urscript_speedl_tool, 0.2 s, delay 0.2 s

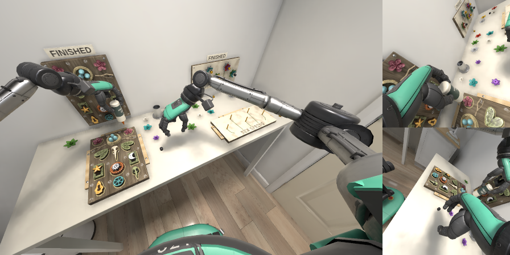R -57 379 346, -1 100 -1, -96 -1 -28, 45, tips 15 17 125, 24 76 125, 6 76 125, -10 40 66, -22 39 59. L -302 317 421, 5 99 14, -32 14 -94, 28, tips 15 -25 124, 24 -68 126, 6 -68 125, -10 -43 55, -22 -42 51. Base. Head -12 42. Camera 497, 1 72 69, 100 -1 0

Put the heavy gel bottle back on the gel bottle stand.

speedl(in_tool([0.000, 0.000, 0.000, 0.00, 0.00, 0.00]), a=5) # right
rq_move(135) # right
set_thumb([0.000, 0.000, 0.000]) # right
set_index([0.000, 0.000, 0.000]) # right
set_middle([0.000, 0.000, 0.000]) # right
set_ring([0.000, 0.000, 0.000]) # right
set_little([0.000, 0.000, 0.000]) # right
speedl(in_tool([0.082, -0.202, 0.033, 0.05, -0.05, -0.29]), a=5) # left
rq_move(221) # left
set_thumb([0.000, 0.000, 0.000]) # left
set_index([0.000, 0.000, 0.000]) # left
set_middle([0.000, 0.000, 0.000]) # left
set_ring([0.000, 0.000, 0.000]) # left
set_little([0.000, 0.000, 0.000]) # left
set_base([0.000, 0.000, 0.00])
set_head([0.00, 0.00])
